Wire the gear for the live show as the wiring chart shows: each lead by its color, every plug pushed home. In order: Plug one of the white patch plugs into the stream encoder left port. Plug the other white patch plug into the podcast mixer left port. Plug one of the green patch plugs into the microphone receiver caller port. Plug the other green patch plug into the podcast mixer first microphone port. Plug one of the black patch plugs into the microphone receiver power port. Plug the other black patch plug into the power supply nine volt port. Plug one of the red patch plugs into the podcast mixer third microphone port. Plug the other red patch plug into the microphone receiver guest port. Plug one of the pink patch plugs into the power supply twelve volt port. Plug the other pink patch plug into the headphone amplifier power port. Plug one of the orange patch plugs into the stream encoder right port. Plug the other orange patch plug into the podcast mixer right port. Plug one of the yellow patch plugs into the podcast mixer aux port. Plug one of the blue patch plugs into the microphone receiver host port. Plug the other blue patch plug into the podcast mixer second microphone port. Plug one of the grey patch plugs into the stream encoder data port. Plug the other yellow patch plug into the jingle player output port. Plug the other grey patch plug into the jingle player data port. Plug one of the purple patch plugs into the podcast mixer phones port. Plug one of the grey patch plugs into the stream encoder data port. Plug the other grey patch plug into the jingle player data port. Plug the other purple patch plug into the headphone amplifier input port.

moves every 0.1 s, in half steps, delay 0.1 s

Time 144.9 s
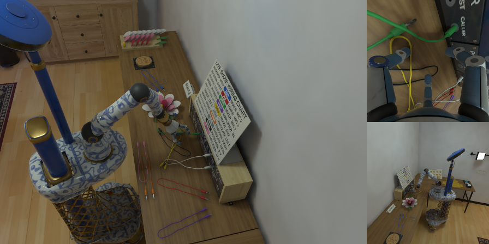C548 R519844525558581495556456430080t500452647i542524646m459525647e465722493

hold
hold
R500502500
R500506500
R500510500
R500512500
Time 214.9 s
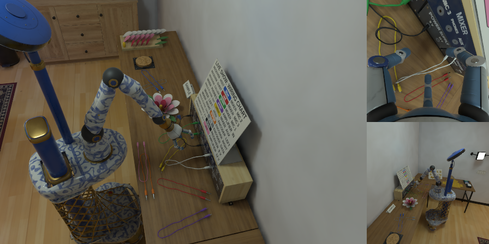C548 R523814491557582503545472415080t500452646i542524646m459524646e436700490

R530500390500530500500
R528512391500528500500
R530522390500528500500e543520473
R529534394500528500500
R528542397500528500500
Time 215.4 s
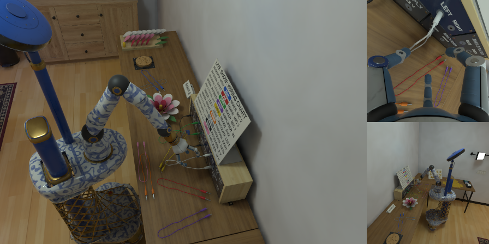C548 R530819462555583489522473406080t500452646i542524646m459524646e445704482

R528550401498526501500
R530556407498524501500
R535562429499518498500
R539568449499510498500e569566504
R536558472499504498500e553556502
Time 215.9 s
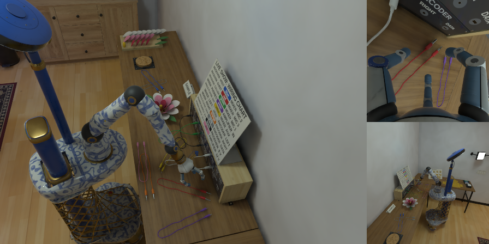C548 R539834441552583479505473404080t500452646i542524646m459524646e463718479

R526540485e536540502
R514518498e518522507
R505506502e508508508
hold
hold
